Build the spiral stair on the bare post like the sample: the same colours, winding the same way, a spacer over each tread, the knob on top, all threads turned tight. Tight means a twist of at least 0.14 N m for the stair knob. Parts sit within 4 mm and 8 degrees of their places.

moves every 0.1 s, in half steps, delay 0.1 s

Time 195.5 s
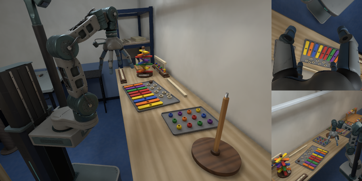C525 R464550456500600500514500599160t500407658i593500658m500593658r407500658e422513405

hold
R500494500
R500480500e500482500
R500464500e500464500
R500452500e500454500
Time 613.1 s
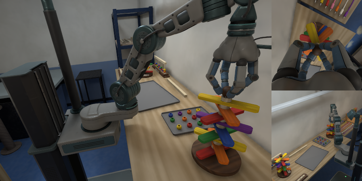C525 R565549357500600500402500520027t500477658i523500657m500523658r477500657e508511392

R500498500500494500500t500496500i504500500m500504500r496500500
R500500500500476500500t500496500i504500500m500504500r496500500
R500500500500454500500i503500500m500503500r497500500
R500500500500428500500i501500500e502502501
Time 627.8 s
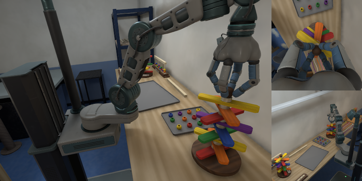C525 R565549357500600500564500423026t500478657i522500657m500523657r477500657e505507389

R500498500500538500500
R500498500500536500500
R498496499500536500500
R498496499498538499500
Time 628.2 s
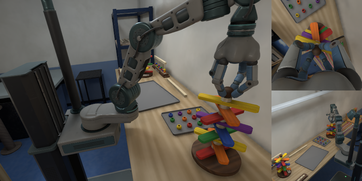C525 R565549357500600500542500409026t500478657i522500657m500523657r477500657e505508389

R500498500498538499500
R498498499500536500500
R500496500500536500500
R500496500500536500500
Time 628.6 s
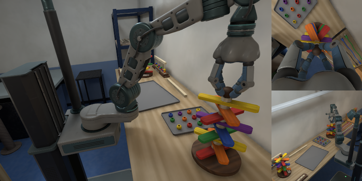C525 R565549357500600500516500401026t500478657i522500657m500523657r477500657e506508390

R498496499500536500500
R498498499500538500500
R498496499500538500500
R498496499500538500500
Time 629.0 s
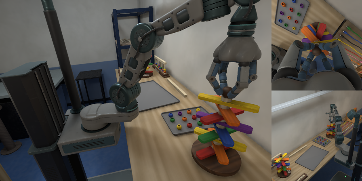C525 R565549357500600500489500401026t500478657i522500657m500523657r477500657e506509390

R500498500500538500500
R498496499498536499500t500512495i481499490r519499490
R498500499500492500500
hold
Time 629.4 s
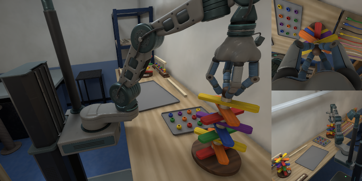C525 R565549357500600500466500406026t500478657i522500657m500523657r477500657e507509391

hold
hold
hold
R500498500500508500500t500514493i478499488m500478488r522499488
R500498500500516500500t500516493i476499487m500476487r524499487
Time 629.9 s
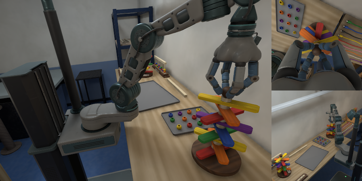C525 R565549357500600501475500403026t500478657i522500657m500522657r477500657e507509390

R500498500500520500500i476499486r524499486
R498498499500518500500i476499486m500476486r524499486
R498498499500512500500t500516492i476499486r524499486
hold
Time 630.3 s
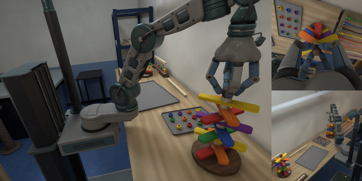C525 R565549357500600501464501407025t500478657i522500657m500522657r478500657e507509391

hold
Rt500512495i481499491m500481491r519499491
Rt500504498i494500497m500494497r507500497
Rt500499500i501500500m500501500r499500500
Rt500497500i503500500m500503500r497500500
R500500500t500495500i505500500m500505500r495500500
Rt500490500i510500500m500511500r489500500
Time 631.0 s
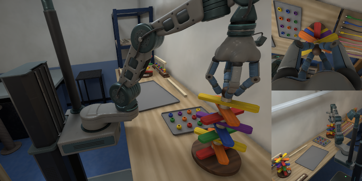C525 R565549357500600501462501408030t500476658i524500657m500524657r476500657e507509391

Rm500508500r492500500
Rt500495500i506500500
Ri502500500
hold
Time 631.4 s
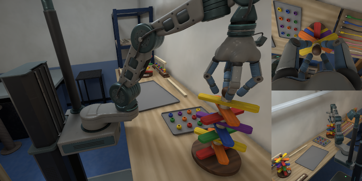C525 R565549357500600501461501408048t500466658i534500657m500533657r467500657e507509391

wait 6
R500488500t500488500i512500500m500512500r488500500
R499472502t500476500i524500500m500524500r476500500
R496460505t500467500i534500500m500534500r466500500
R492458512t500471500i531500500m500531500r469500500
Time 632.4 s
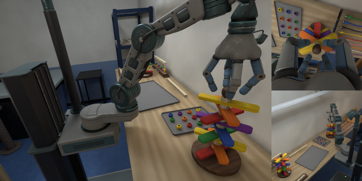C525 R565547357500600501461501408068t500456658i543500658m500543658r457500658e507509390

R482464529
R469474547
R450480558497500501500
R436486560
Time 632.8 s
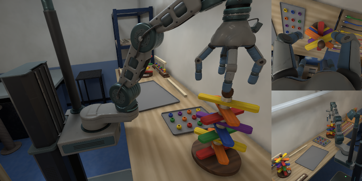C525 R562539362500600501461501408126t500427658i573500658m500572658r428500658e505508392

R424490562
R417492563
R413492563
R415494562
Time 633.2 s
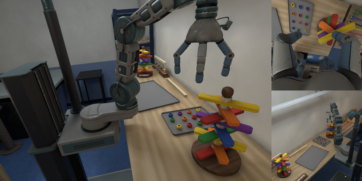C525 R547537375500600499461499408128t500427658i574500658m500573658r427500658e488502407

R425494555502500501500
R438494546
R457496530
R473498520
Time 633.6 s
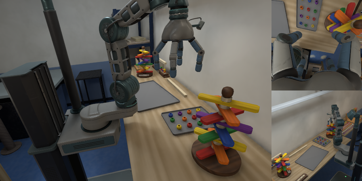C525 R531536387501600500461500408128t500427658i574500658m500573658r427500658e473501418

R487500509
hold
hold
hold
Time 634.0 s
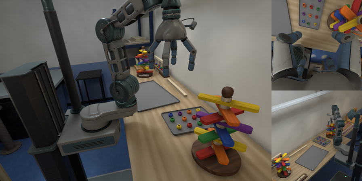C525 R527536390500600500461500408128t500427658i574500658m500573658r427500658e469502420

hold
hold
hold
hold
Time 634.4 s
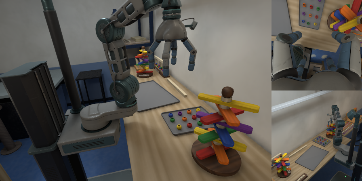C525 R527536390500600500461500408128t500427658i574500658m500573658r427500658e470501420

hold
hold
hold
hold
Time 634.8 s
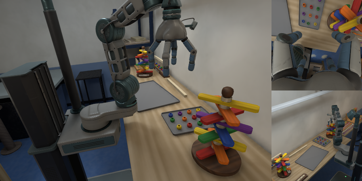C525 R527536389500600500461500408128t500427658i574500658m500573658r427500658e470501420

done
